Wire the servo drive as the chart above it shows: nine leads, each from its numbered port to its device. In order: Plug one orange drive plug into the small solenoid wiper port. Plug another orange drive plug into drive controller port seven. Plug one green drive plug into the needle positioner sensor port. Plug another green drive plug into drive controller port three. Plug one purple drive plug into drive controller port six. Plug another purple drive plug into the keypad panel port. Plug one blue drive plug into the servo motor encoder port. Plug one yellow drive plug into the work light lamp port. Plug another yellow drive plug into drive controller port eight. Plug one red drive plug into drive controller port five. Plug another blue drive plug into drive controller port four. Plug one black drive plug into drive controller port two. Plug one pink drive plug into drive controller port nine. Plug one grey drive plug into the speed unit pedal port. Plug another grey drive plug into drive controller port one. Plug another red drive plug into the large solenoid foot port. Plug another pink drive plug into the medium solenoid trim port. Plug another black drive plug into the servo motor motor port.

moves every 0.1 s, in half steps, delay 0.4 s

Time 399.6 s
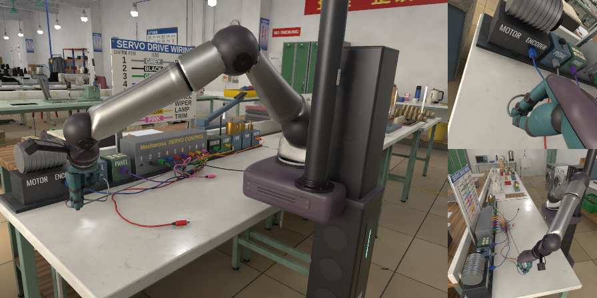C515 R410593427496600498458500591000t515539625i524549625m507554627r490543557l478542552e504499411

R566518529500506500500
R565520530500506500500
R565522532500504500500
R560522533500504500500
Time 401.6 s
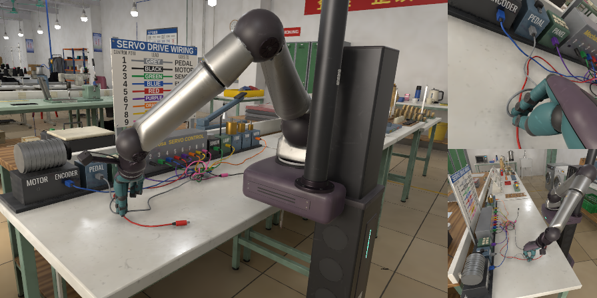C515 R434602438495600498464500593000t515539626i524550626m507552626r490542557l478542552e516492408

Rt500493499i500512500m499510499r500498506l501497504
Rt500490499i500511500m500513500r500499505l501498506
Rt501490499i500516499m500511500r500500503
Rt500494500i500509500m500505500r500500502l500500503
Rt500498500i500504500r500500502l500500502
Rr500500502
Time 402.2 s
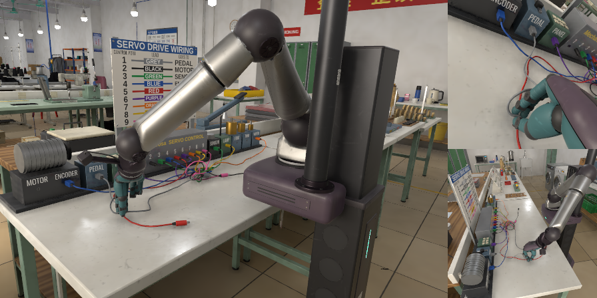C515 R434602438495600498464500593006t515536625i524555626m506558625r490540561l479540555e516492408

R502490501r500500502
R502474501
R504458506500506500500
R512450518500520500500
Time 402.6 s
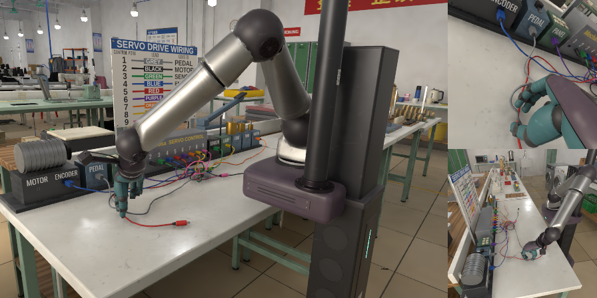C515 R434602438495600498464500593023t515528624i524565625m506565625r490540565l479539559e516492408

R520448532500540500500
R527446545499558502500
R534452555499572502500
R538468561499578502500
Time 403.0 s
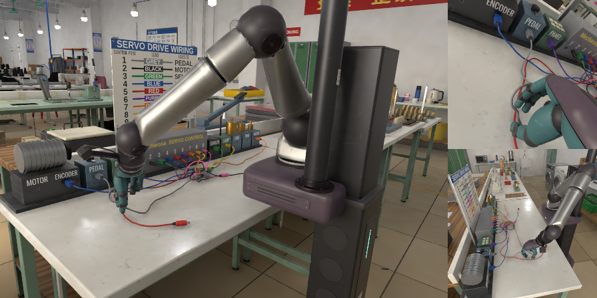C515 R435597438495600498468500595022t515528624i524565625m506565625r490540566l479539560e518489410

R537482562501580503500
R539494565501582503500
R539498565501584503500
R539500565502584501500
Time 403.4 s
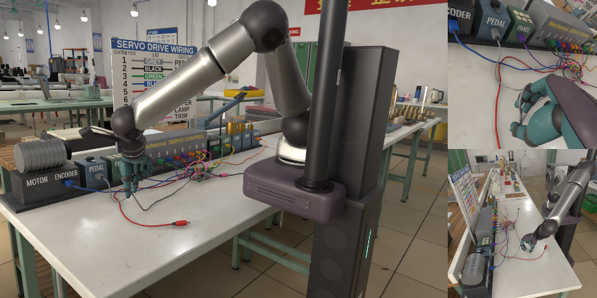C515 R440589446493600500504500600022t515528624i524565625m506565625r490540566l479539560e518487412

R539498565502582501500
R537498562502582501500
R539498563502582501500
R539498565502582501500
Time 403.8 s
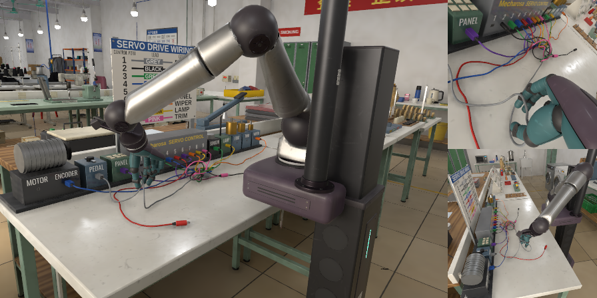C515 R445589456492600503544500590022t515528624i524565625m506565625r490540566l479539560e514490412

R537500564502582501500
R537500564502584501500
R537500564502584501500
R539498565502582501500
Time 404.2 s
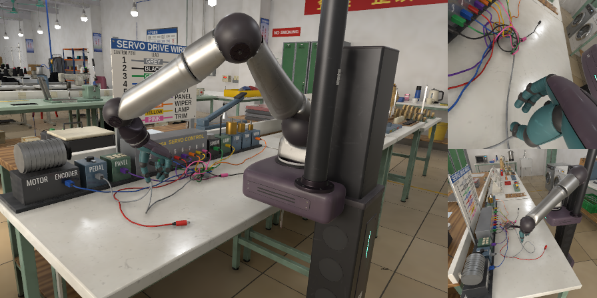C515 R451588467494600508580500560022t515528624i524565625m506565625r490540566l479539560e506493416

R539498565502582501500
R537498564502582501500
R536500562503578499500
R533502556503572499500
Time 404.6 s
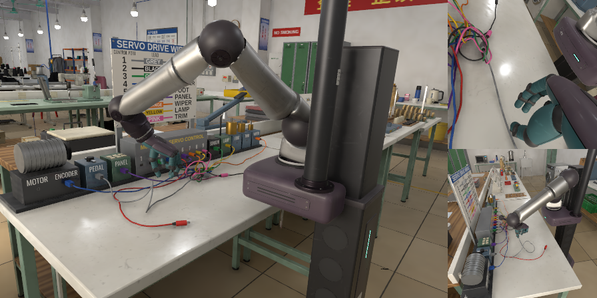C515 R457589479499599511599500511022t515528624i524565625m506565625r490540566l479539560e496496425

R531504551503566499500
R528504543502558501500
R525504540500550500500
R523504535500544500500
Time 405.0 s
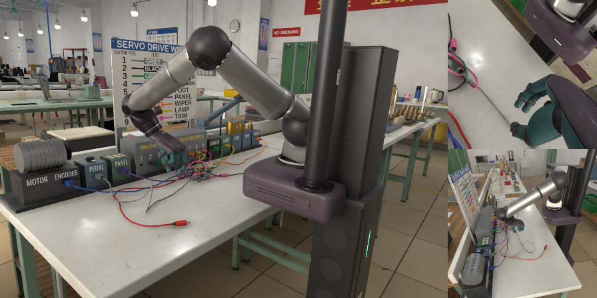C515 R463589488504599512596500471022t515528624i524565625m506565625r490540566l479539560e491497432

R519504529500536500500
hold
hold
hold
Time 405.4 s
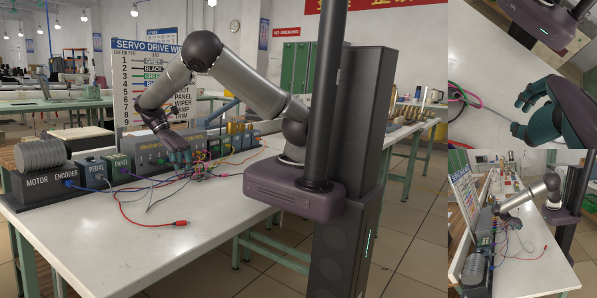C515 R467590495508599511581500442022t515528624i524565625m506565625r490540566l479539560e487499441

R502500501
hold
hold
hold
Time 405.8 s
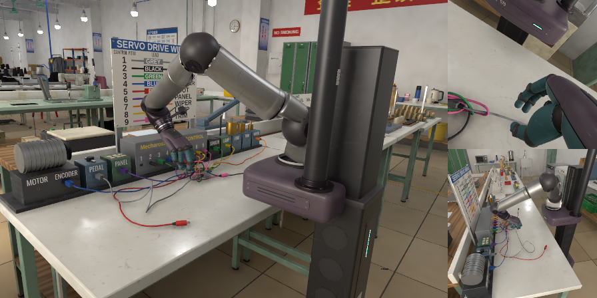C515 R468590498509599510573500432022t515528624i524565625m506565625r490540566l479539560e485499445

R515516510497486503500t500503500i500499500m500499500
R529532520494474504500t500507498i500497499m500497499r500500498l500500499
R533546524493468506500t500502500i500499500m500499500r499500500l501500500
R530550521493472506500t500498500r500500501l501500500
R520550514494480504500t500501500i500499500m500499500r500500501
R512544509497486503500t500498500i500501500m500501500
R507530505t500503500i500498500m500498500
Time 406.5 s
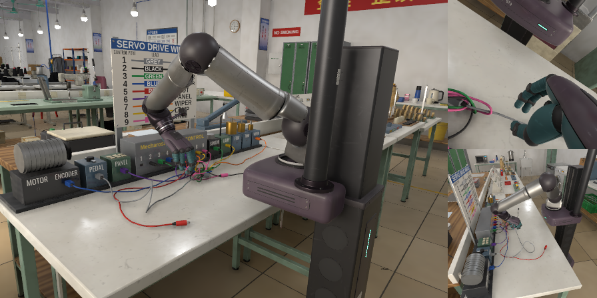C515 R470592499508599509577500436018t515531624i524564625m506564625r490540566l479539559e484500445

Rt500507498i499496499m500497499r500500497l500500498
Rt501510497i499495498m500495498l500500497
Rt500501501i500497500m500496500r500500501l500500501
Rl500500502
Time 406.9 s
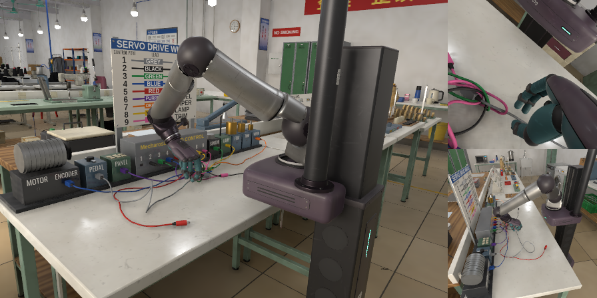C515 R473601502504600507585500448018t515531624i524564625m506564625r490540566l479539559e482503447

Rt499497502m500498501
Rt500503501i500497501m500496501
Rt500504500i500496500
Rt500505500i500495500m500495500
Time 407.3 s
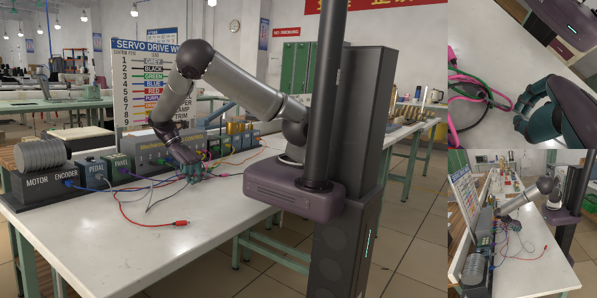C515 R473603502504600507586500449006t516538622i523559624m506559624r490540564l479539558e482503447

Rt500505500i500494500m500494500
Rt500505500i500495500m500494500
Rt500508499i500493499m500493499
Rt500506498i500496499m500497498
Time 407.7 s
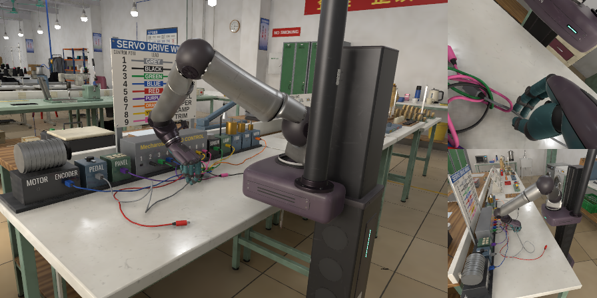C515 R473603502504600507586500449004t515537625i523557626m506556626r490540566l479539560e482503447

Rt500511497i499494498m499494497r500500499l500500499
Rt501516494i498493497m499492495r500500497l500500497
Rt501518494i498494498m499491496l501500497
Rt501518494r500500497
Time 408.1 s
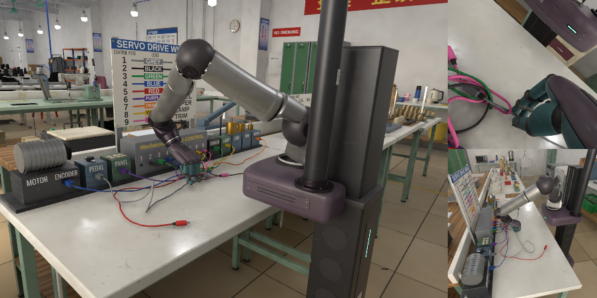C515 R473603502504600507586500449000t515537626i524553626m507552627r490540566l479539560e482503447

Rr500500497l501501497
hold
Rr500500497l500500498
R501494503495502502500r500500497l500500498
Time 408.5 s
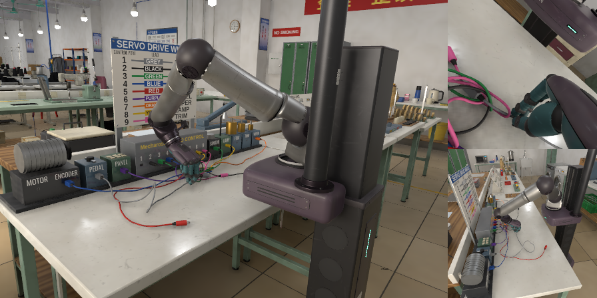C515 R474603502504600507586500449000t515538626i524549625m507552627r490540563l479539557e482503447

R502488505491504505500l500500498
R503482508489506506500r500501498l500501498
R504478510488508508500e504486521
R506478511488508508500r500501498l500501499
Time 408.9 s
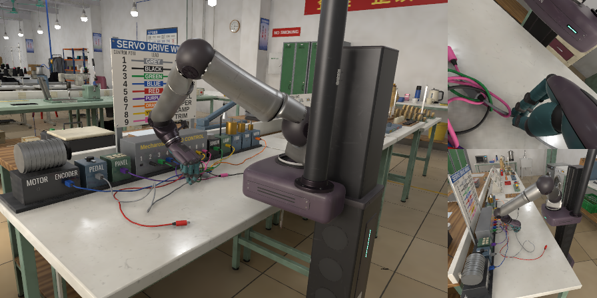C515 R474603502504600507586500449000t515538626i524550626m507552627r490540560l479540554e482503447

R506478511488508508500r499501499l500501499
R506478511488508508500
R506478513488508508500r499502499
R504478512488508508500
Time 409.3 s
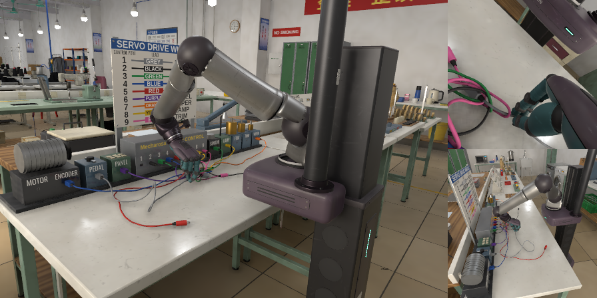C515 R474600503500600500584500446000t515538626i524550626m507552627r490541558l479541552e483500451

R503480514490508509500
R502480516490510509500
R502480516490510509500
R504480517490510509500
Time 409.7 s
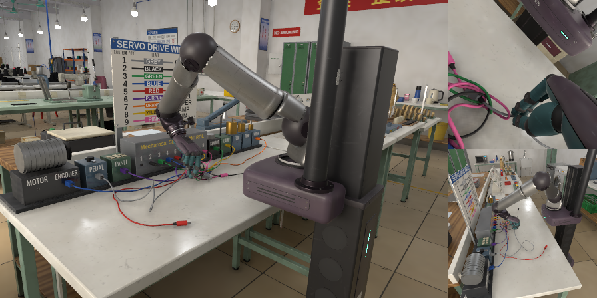C515 R474597505496600494581500442000t515539625i524550626m507552627r490542556l478542551e484498455

R504480517490510509500
R504484512
hold
R501496503497502501500
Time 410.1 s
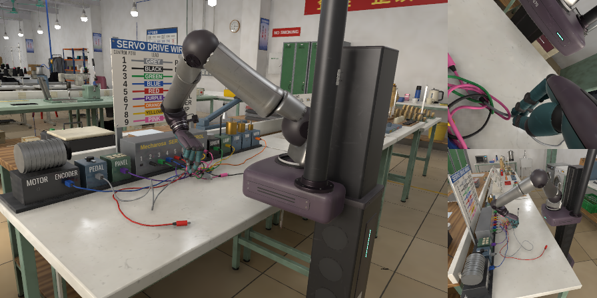C515 R474594507491599489579500438000t515539625i524550626m507552627r490543556l478542551e485496459

R502498501
hold
hold
hold
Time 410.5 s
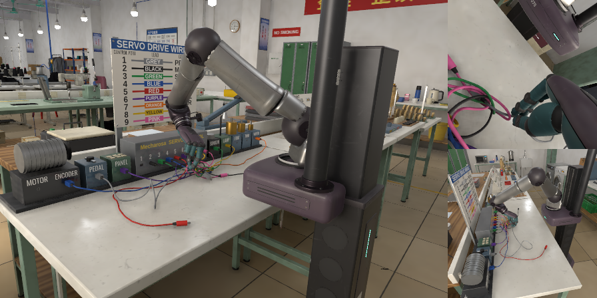C515 R474591509487598485576500435000t515539625i524550626m507552627r490543556l478542551e486494463

R504494506496500505500
R504488510492502510500
R505484515487502512500
R504482517486502514500
R504482517486504514500
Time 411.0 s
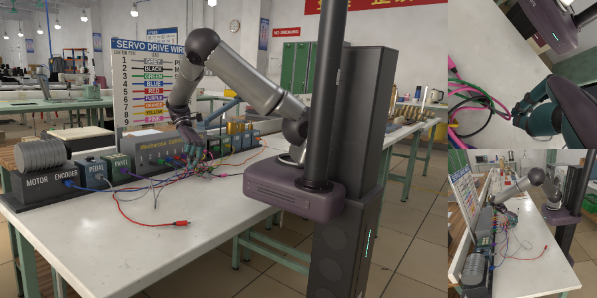C515 R474591509487598484575500434000t515539625i524550626m507552627r490543556l478542551e485494463

R504482517485504516500
R504484517483504515500
R506484517483504515500
R505482519486504514500
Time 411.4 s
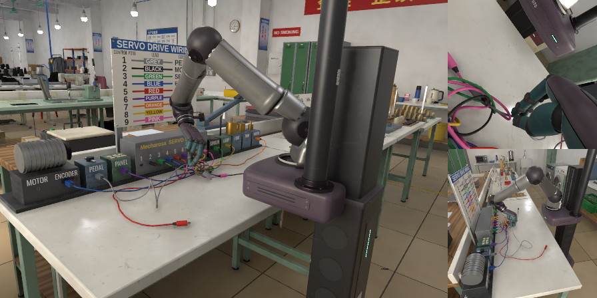C515 R474589511480596478575500434000t515539625i524550626m507552627r490543556l478542551e487493469

R504480523486504514500
R501480524486504514500
R501482524486506514500
R501482524486506514500
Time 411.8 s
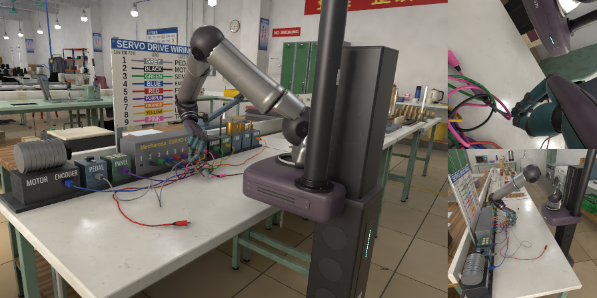C515 R474586513473592471573500432000t515539625i524550626m507552627r490543556l478542551e488492473

R502482522488506514500
R501486518491504512500e513496533
hold
hold
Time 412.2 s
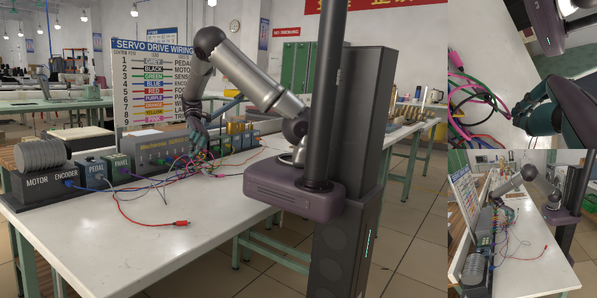C515 R473583517464586464571500430000t515539625i524550626m507552627r490543556l478542551e490491481

hold
hold
hold
hold
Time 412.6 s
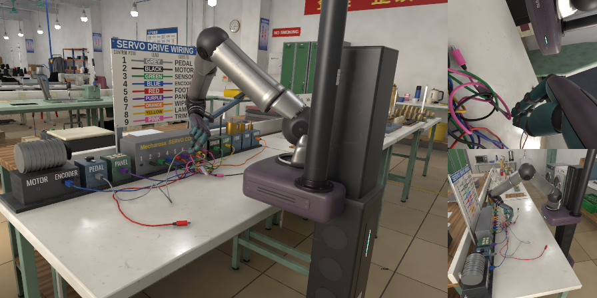C515 R473581519459582461570500428000t515539625i524550626m507552627r490543556l478542551e491491485

R503500499
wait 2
R503500499
R504500500500494500500
R510498502501480498500e508496512
R513498505501468496500e510494513
R515496506503462497500
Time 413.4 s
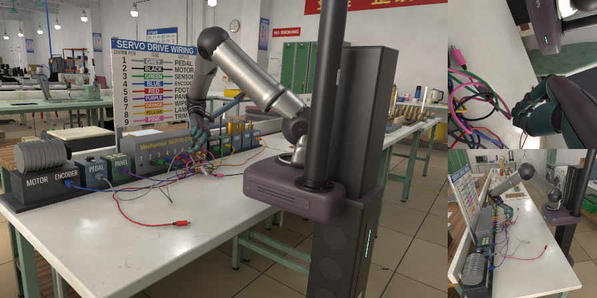C515 R473581519459582461570500428000t515539625i524550626m507552627r490543556l478542551e491491485

R517496507505460498500
R515496506505458498500
R515496506505458498500
R515496506506458496500
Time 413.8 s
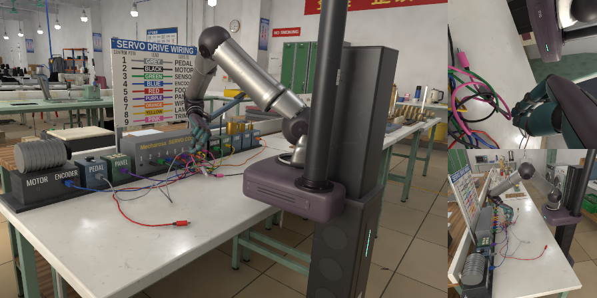C515 R474581519465583457577500436000t515539625i524550626m507552627r490543556l478542551e492490486

R517496505505458498500
R517496505505458498500
R517496505505458498500
R516496504507458499500
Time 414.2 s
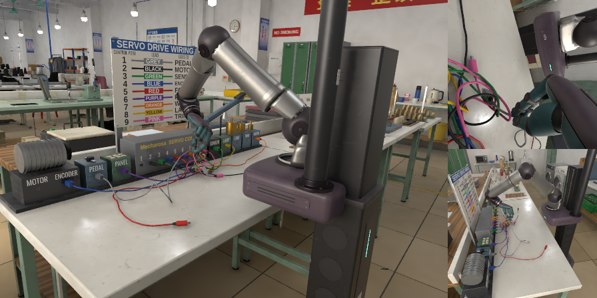C515 R477581520478585452591500459000t515539625i524550626m507552627r490543556l478542551e492490485

R516496504507458499500
R516496502504458500500
R514496501504458500500
R514496503504458500500
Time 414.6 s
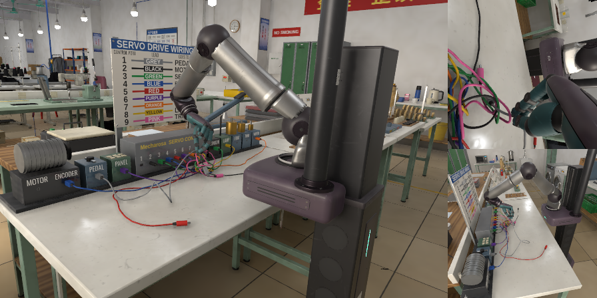C515 R480580521489586450598500479000t515539625i524550626m507552627r490543556l478542551e492490482

R512496503504456500500
R512496503504456500500
R509498499504458501500
R509498499504458501500
